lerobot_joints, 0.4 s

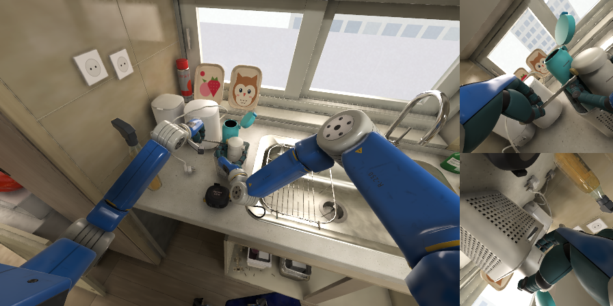R joints 84 23 -124 91 -21 -78 54, 666 -3 1078, 94 -35 -3, 35 94 0, 71, tips 15 2 124, 22 88 126, 4 88 125. L joints 32 26 -22 99 17 -62 22, 688 133 1119, 35 -7 -93, -90 24 -35, 0, tips 15 -40 124, 21 -53 125, 4 -52 125. Torso joints 800. Base. Head 0 45. Camera 138 22 1595, 71 -1 -71, 0 -100 1
{"right_j1.pos": 84.1, "right_j2.pos": 23.2, "right_j3.pos": -124.0, "right_j4.pos": 90.6, "right_j5.pos": -20.6, "right_j6.pos": -77.9, "right_j7.pos": 54.4, "right_grip.pos": 74, "right_thumb_x.pos": 15.5, "right_thumb_y.pos": 2.3, "right_thumb_z.pos": 124.4, "right_index_x.pos": 22.0, "right_index_y.pos": 88.3, "right_index_z.pos": 125.6, "right_middle_x.pos": 4.4, "right_middle_y.pos": 87.7, "right_middle_z.pos": 125.3, "left_j1.pos": 32.3, "left_j2.pos": 25.9, "left_j3.pos": -22.4, "left_j4.pos": 98.9, "left_j5.pos": 16.8, "left_j6.pos": -61.8, "left_j7.pos": 22.4, "left_grip.pos": 0, "left_thumb_x.pos": 15.2, "left_thumb_y.pos": -39.8, "left_thumb_z.pos": 123.8, "left_index_x.pos": 21.4, "left_index_y.pos": -52.7, "left_index_z.pos": 125.5, "left_middle_x.pos": 3.7, "left_middle_y.pos": -52.2, "left_middle_z.pos": 125.4, "t1.pos": 799.5, "forward.pos": 0.0, "left.pos": 0.0, "turn_left.pos": 0.0, "pan.pos": 0.0, "tilt.pos": 44.9}

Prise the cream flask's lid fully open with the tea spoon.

{"right_j1.pos": 84.1, "right_j2.pos": 23.2, "right_j3.pos": -124.0, "right_j4.pos": 90.6, "right_j5.pos": -20.6, "right_j6.pos": -77.9, "right_j7.pos": 54.4, "right_grip.pos": 71, "right_thumb_x.pos": 14.8, "right_thumb_y.pos": 5.1, "right_thumb_z.pos": 124.4, "right_index_x.pos": 21.0, "right_index_y.pos": 88.3, "right_index_z.pos": 125.6, "right_middle_x.pos": 4.5, "right_middle_y.pos": 88.9, "right_middle_z.pos": 125.2, "left_j1.pos": 37.0, "left_j2.pos": 27.3, "left_j3.pos": -27.2, "left_j4.pos": 100.7, "left_j5.pos": 10.9, "left_j6.pos": -68.7, "left_j7.pos": 18.9, "left_grip.pos": 0, "left_thumb_x.pos": 18.3, "left_thumb_y.pos": -58.6, "left_thumb_z.pos": 116.0, "left_index_x.pos": 19.9, "left_index_y.pos": -37.7, "left_index_z.pos": 118.6, "left_middle_x.pos": 4.2, "left_middle_y.pos": -46.8, "left_middle_z.pos": 122.7, "t1.pos": 799.5, "forward.pos": 0.1, "left.pos": 0.1, "turn_left.pos": 0.0, "pan.pos": 0.0, "tilt.pos": 44.9}
